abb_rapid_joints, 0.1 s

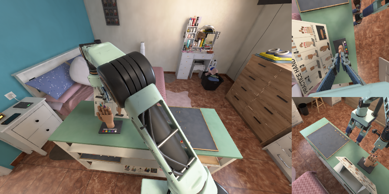R joints -54 38 -16 63 10 81 125, 447 422 1133, 0 -1 -100, -100 -9 0, 7. Torso joints 397. Base. Camera 5 142 1543, 76 6 -65, 8 -100 0
MoveAbsJ [-54.1,37.9,-16.0,62.5,9.7,81.2,124.8], vmax, fine, tool0;
g_MoveTo 6.7;
Set_torso [397.5];
Set_base [0.0,0.0,0.0];

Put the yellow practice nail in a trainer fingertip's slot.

MoveAbsJ [-52.7,33.8,-14.3,66.9,7.7,80.7,113.8], vmax, fine, tool0;
g_MoveTo 8.4;
Set_base [0.0,0.1,0.0];
